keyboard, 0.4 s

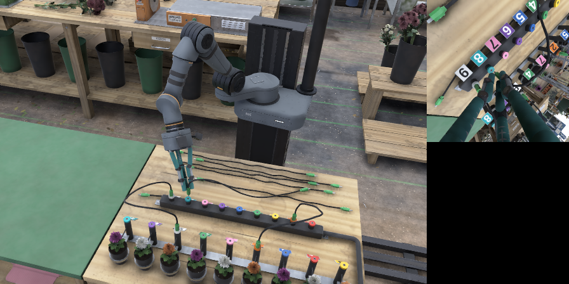R -71 953 924, 21 82 -53, 96 -29 -6, 15. Base. Camera 1861, 1 63 78, 100 -2 0

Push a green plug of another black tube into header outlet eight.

> a2 f12 s1 x15
